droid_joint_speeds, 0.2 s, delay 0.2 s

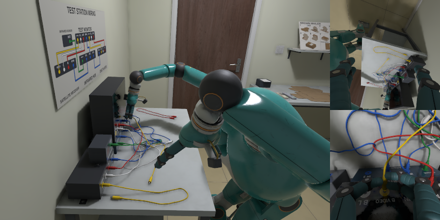R joints 118 73 -85 89 98 -76 -50, 610 -252 111, 19 7 -98, -4 100 6, 4, tips 0 -12 130, 12 8 130, -12 10 131. L joints 144 123 -84 109 -48 102 44, 350 386 298, 12 -41 -90, 96 26 1, 126, tips 0 75 145, 12 -74 147, -12 -74 147. Torso joints 381. Base. Camera 418 820 613, -1 -92 -38, -100 0 4

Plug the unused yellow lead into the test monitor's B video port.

[-0.01, -0.08, 0.01, -0.15, 0.01, -0.02, -0.07, 1.00, 0.000, 0.006, -0.004, 0.000, -0.005, -0.002, 0.000, 0.000, 0.000, 0.00, -0.01, -0.01, -0.01, 0.00, -0.01, -0.01, 0.00, 0.000, 0.000, 0.000, 0.000, 0.000, 0.000, 0.000, 0.000, 0.000, 0.000, 0.000, 0.000, 0.00]
